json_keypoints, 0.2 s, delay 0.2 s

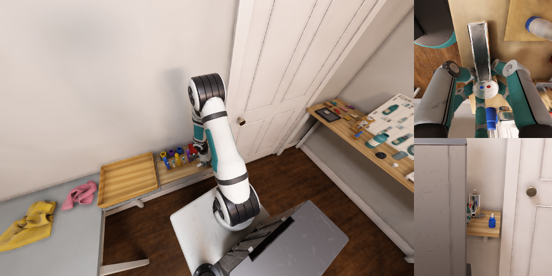R 424 -125 23, -4 -21 -98, 44 -88 17, 30, tips 0 -22 144, 21 -12 145, 15 21 146, -16 14 144, -19 -3 143. Camera 7 146 900, 53 -33 -78, -53 -85 0
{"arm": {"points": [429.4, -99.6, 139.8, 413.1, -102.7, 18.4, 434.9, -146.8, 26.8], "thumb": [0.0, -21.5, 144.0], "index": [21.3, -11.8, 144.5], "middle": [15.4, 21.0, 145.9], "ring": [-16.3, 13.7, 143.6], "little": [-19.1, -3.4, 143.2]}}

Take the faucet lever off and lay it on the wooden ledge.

{"arm": {"points": [429.8, -99.0, 138.1, 416.4, -108.1, 17.8, 431.9, -140.1, 24.0], "thumb": [0.0, 2.6, 130.0], "index": [-16.5, 13.5, 108.5], "middle": [-12.8, -12.2, 111.9], "ring": [17.8, -9.7, 112.7], "little": [15.7, -10.1, 119.4]}}
